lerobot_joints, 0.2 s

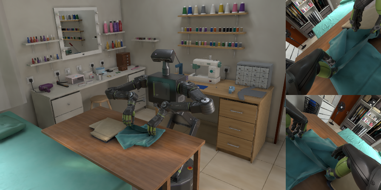R joints 66 47 -79 139 31 -78 76, 401 -76 855, 15 16 -98, 94 27 18, 41, tips 15 19 124, 21 75 125, 4 75 125, -12 75 122, -28 78 109. L joints 88 52 -105 138 35 -66 87, 387 105 827, 4 -13 -99, -96 26 -7, 0, tips 16 -38 124, 22 -54 127, 5 -52 126, -13 -47 122, -28 -49 110. Torso joints 323. Base. Camera 1533 998 1644, -72 -60 -34, -62 78 -5
{"right_j1.pos": 66.2, "right_j2.pos": 47.4, "right_j3.pos": -78.6, "right_j4.pos": 138.7, "right_j5.pos": 30.6, "right_j6.pos": -77.5, "right_j7.pos": 75.9, "right_grip.pos": 43, "right_thumb_x.pos": 15.2, "right_thumb_y.pos": 18.9, "right_thumb_z.pos": 124.3, "right_index_x.pos": 21.3, "right_index_y.pos": 75.1, "right_index_z.pos": 125.2, "right_middle_x.pos": 4.2, "right_middle_y.pos": 75.3, "right_middle_z.pos": 125.1, "right_ring_x.pos": -12.3, "right_ring_y.pos": 75.2, "right_ring_z.pos": 121.5, "right_little_x.pos": -27.8, "right_little_y.pos": 77.9, "right_little_z.pos": 109.1, "left_j1.pos": 87.5, "left_j2.pos": 52.2, "left_j3.pos": -104.8, "left_j4.pos": 138.1, "left_j5.pos": 35.3, "left_j6.pos": -65.7, "left_j7.pos": 87.1, "left_grip.pos": 0, "left_thumb_x.pos": 16.0, "left_thumb_y.pos": -38.2, "left_thumb_z.pos": 124.0, "left_index_x.pos": 22.1, "left_index_y.pos": -54.1, "left_index_z.pos": 126.7, "left_middle_x.pos": 5.4, "left_middle_y.pos": -52.5, "left_middle_z.pos": 126.1, "left_ring_x.pos": -12.6, "left_ring_y.pos": -47.0, "left_ring_z.pos": 121.9, "left_little_x.pos": -28.0, "left_little_y.pos": -48.9, "left_little_z.pos": 109.5, "t1.pos": 323.0, "forward.pos": 0.0, "left.pos": 0.0, "turn_left.pos": 0.0}

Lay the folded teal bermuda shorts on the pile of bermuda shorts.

{"right_j1.pos": 69.7, "right_j2.pos": 45.8, "right_j3.pos": -76.8, "right_j4.pos": 134.1, "right_j5.pos": 37.6, "right_j6.pos": -76.0, "right_j7.pos": 71.1, "right_grip.pos": 43, "right_thumb_x.pos": 15.4, "right_thumb_y.pos": 18.7, "right_thumb_z.pos": 124.3, "right_index_x.pos": 21.3, "right_index_y.pos": 75.2, "right_index_z.pos": 125.2, "right_middle_x.pos": 4.2, "right_middle_y.pos": 75.4, "right_middle_z.pos": 125.0, "right_ring_x.pos": -12.3, "right_ring_y.pos": 75.3, "right_ring_z.pos": 121.5, "right_little_x.pos": -27.8, "right_little_y.pos": 78.1, "right_little_z.pos": 109.0, "left_j1.pos": 87.5, "left_j2.pos": 52.2, "left_j3.pos": -104.8, "left_j4.pos": 138.1, "left_j5.pos": 35.4, "left_j6.pos": -65.6, "left_j7.pos": 87.0, "left_grip.pos": 0, "left_thumb_x.pos": 18.6, "left_thumb_y.pos": -65.4, "left_thumb_z.pos": 111.4, "left_index_x.pos": 19.3, "left_index_y.pos": -34.5, "left_index_z.pos": 118.4, "left_middle_x.pos": 4.9, "left_middle_y.pos": -43.5, "left_middle_z.pos": 121.3, "left_ring_x.pos": -12.6, "left_ring_y.pos": -47.6, "left_ring_z.pos": 121.8, "left_little_x.pos": -27.9, "left_little_y.pos": -49.3, "left_little_z.pos": 109.1, "t1.pos": 323.0, "forward.pos": 0.0, "left.pos": 0.0, "turn_left.pos": 0.0}
